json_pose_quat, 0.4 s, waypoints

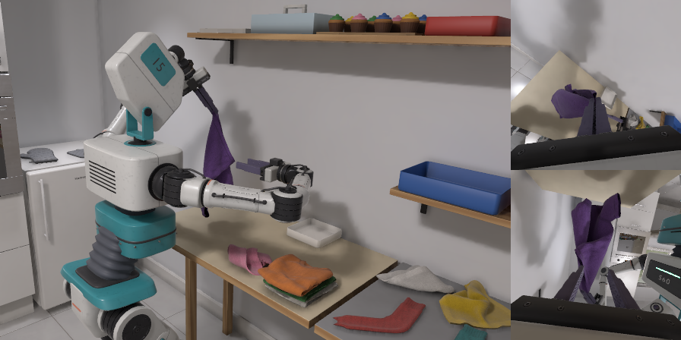R 447 -106 1088, -11 99 0, -99 -11 0, 57. L 456 86 1262, 52 -28 -81, 54 -62 57, 3. Base. Camera -644 -1196 1514, 70 66 -28, 70 -72 4
{"right": {"position": [0.447, -0.106, 1.088], "rotation": [0.470, -0.528, 0.471, 0.527], "gripper": 0.057}, "left": {"position": [0.456, 0.086, 1.262], "rotation": [0.241, 0.879, 0.361, 0.199], "gripper": 0.003}, "base": [0.000, 0.000, 0.000]}

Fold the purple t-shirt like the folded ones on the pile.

{"left": {"position": [0.453, 0.087, 1.260], "rotation": [0.249, 0.885, 0.353, 0.174], "gripper": 0.000}}
